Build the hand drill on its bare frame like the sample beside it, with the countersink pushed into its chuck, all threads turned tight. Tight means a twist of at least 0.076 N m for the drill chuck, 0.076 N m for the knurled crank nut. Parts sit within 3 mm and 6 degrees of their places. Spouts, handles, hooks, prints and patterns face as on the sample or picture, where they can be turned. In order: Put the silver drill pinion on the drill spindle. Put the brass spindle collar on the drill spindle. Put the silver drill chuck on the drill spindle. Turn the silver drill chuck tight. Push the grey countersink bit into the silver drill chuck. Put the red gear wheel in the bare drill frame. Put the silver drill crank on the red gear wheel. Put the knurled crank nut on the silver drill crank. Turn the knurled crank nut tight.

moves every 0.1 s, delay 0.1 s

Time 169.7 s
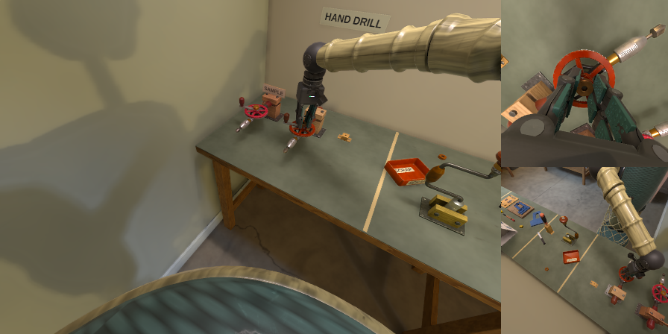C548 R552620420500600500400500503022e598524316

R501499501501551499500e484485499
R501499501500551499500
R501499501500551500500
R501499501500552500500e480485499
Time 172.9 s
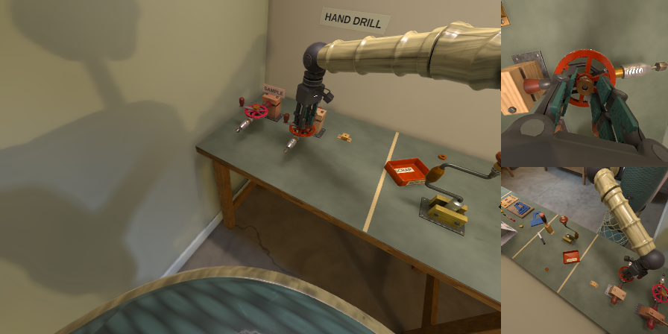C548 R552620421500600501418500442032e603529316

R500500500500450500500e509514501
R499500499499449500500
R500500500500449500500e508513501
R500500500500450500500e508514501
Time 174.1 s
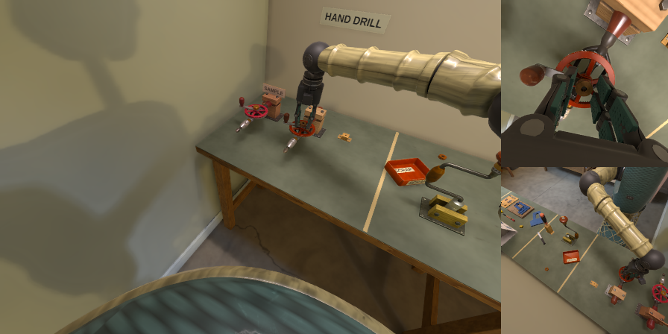C548 R552619421500600501595500468032e611544317

R500500499500504500500e502502500
R500500500500523500500e500499500
R500500501500541500500
R500500501501550500500e496490499
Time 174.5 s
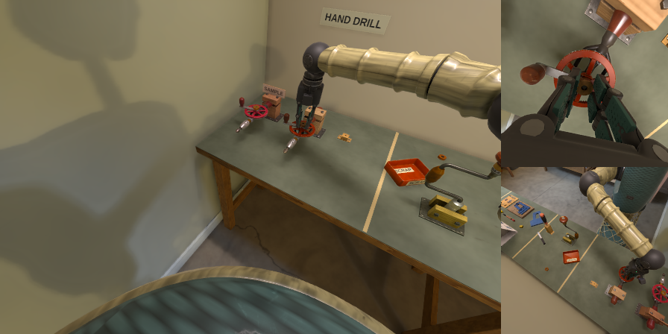C548 R552620420500600500591500458022e611544317

R500500501501553500500
R500500501500553500500e494488499
R500500501500553500500
R500500501501553500500e493487499
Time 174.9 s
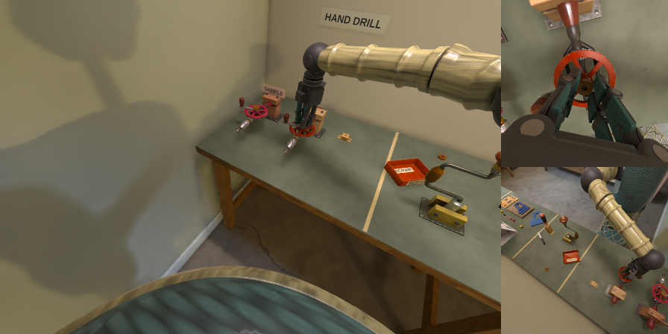C548 R552620421500600500535500406022e609540317

R500500501501553499500
R500500501500553499500e491488500
R500500501500553500500
R500500501501553500500e491486499
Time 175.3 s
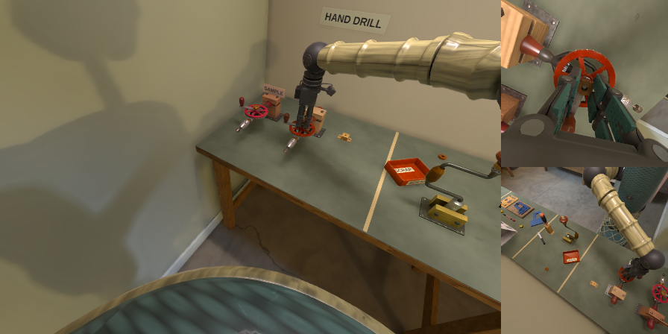C548 R552620420500600500457500410022e606534317

R500500501500553500500
R501500501500553500500e488485499
R501499501500553499500
R501499501500554499500e486484499
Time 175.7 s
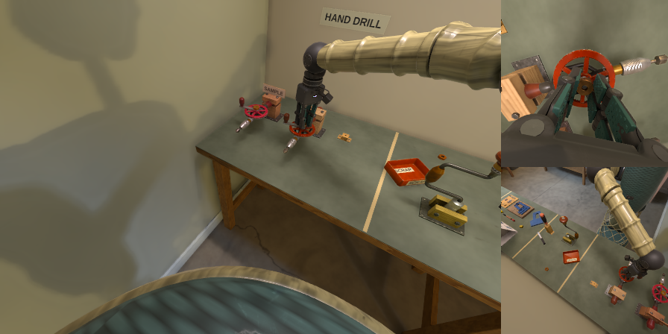C548 R552620420500600500405500468022e601528316

R500499501501553499500
R501499501501553499500e485485499
R501499501500553499500
R501499501500554500500
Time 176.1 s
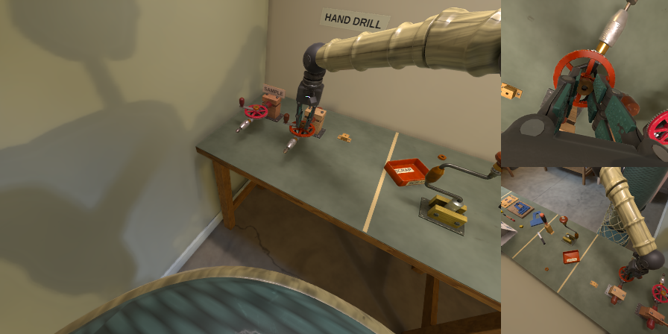C548 R552620421500600500411500546022e595521316

R501499501501553500500e480483499
R501499501501553499500
R501499501500553499500e477485498
R501499501500554499500
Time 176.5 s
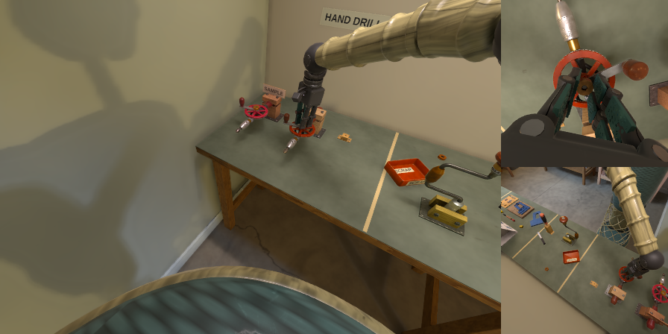C548 R552620420499600500472499596022e587515315

R501499501500552499500e476487498
R501499501501542499500
R501499501501531499500
R501499501501522500500
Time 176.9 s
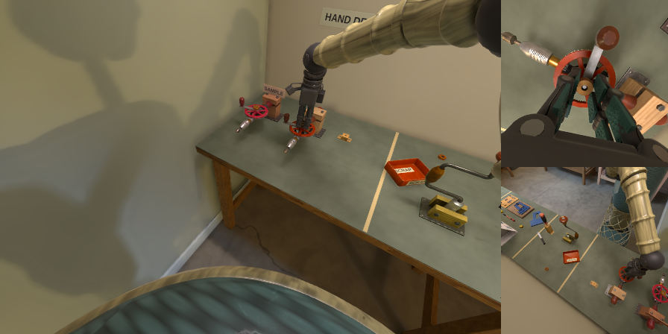C548 R552620420500600500542500591023e577510315

R501499501500515500500
R501499501500508500500
hold
hold
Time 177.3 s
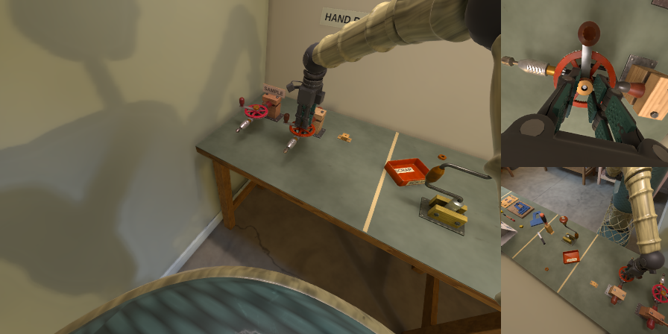C548 R552620420500600500561500579022e574508315

R501499501501502499516
hold
hold
hold
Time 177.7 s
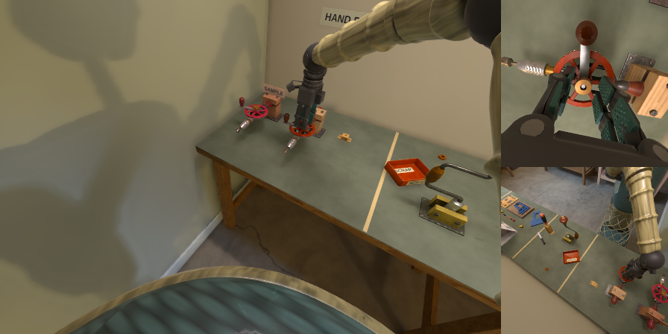C548 R552620421500600501563499578038e573508315

R500495499e504499498
R500484499
R500475500
R499473500
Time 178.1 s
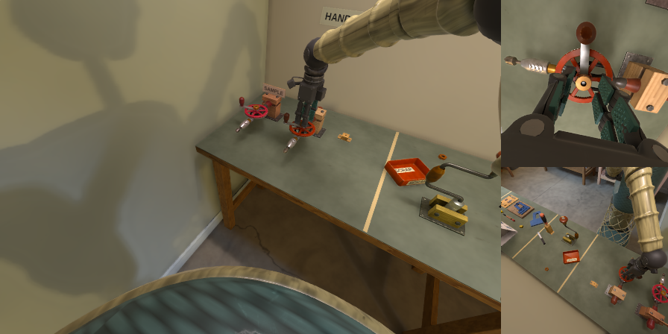C548 R552615420500600501563499578038e574506314

R499476496
R500480490
R499479480499500501522
R497475471e508471476
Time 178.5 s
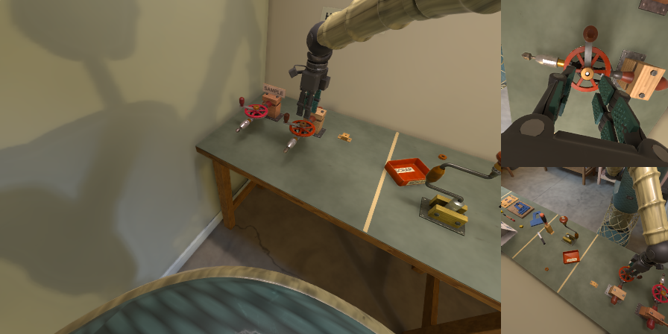C548 R552605417500600501563499578038e573500310

R497473467e508469473
R498476470e505473475
R498481476e503480480
R498486484
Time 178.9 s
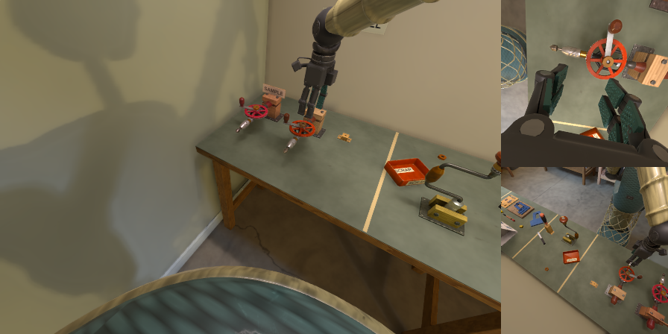C548 R551595404500600501563499578060e576488299

R499492490
R500496495
hold
hold
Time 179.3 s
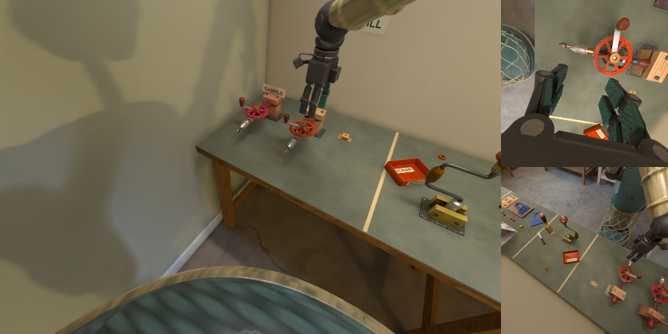C548 R551591400500600500563500578060e576483294

hold
hold
hold
hold
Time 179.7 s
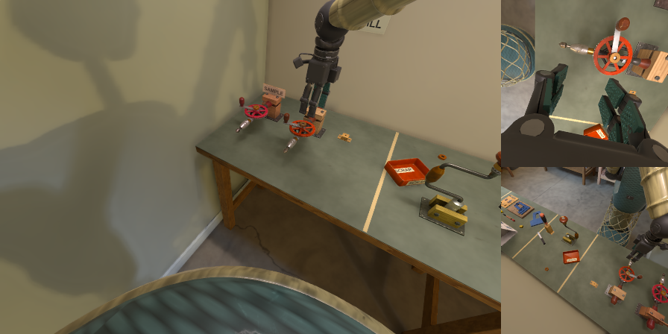C548 R551591400500600500563500578060e576483294

hold
hold
hold
hold
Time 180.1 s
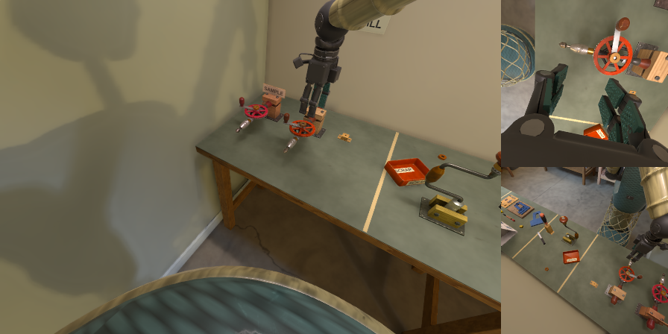C548 R551591400500600500563500578060e576483294

done
